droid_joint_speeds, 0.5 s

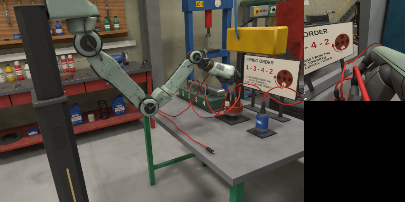R joints 10 30 104 -14 -81 59, 778 -148 233, 57 19 -80, 45 -89 11, 4, tips 21 39 129, 25 70 131, 8 55 76, -14 52 67. Torso joints 602. Base. Camera -153 -1023 575, 43 85 -32, 88 -47 -8

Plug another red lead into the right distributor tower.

[0.07, 0.03, -0.49, 0.08, 0.36, 0.10, 1.00, 0.000, 0.004, -0.003, 0.001, -0.005, -0.004, 0.000, 0.000, 0.000, 0.000, 0.000, 0.000, 0.000, 0.000, 0.000, 0.000]
